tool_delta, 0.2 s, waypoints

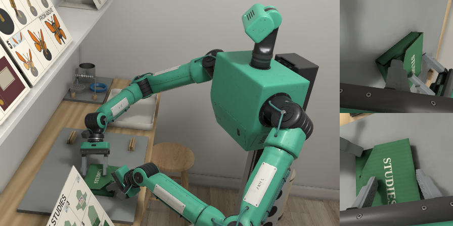R -202 983 1257, 8 78 -63, -99 15 5, 71. L -128 985 1174, -63 67 39, -57 -74 35, 0. Base. Camera 1840, 5 48 88, 99 -10 0

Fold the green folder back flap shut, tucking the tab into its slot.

R499497500500500500499 L500495504502500500500 B500500500
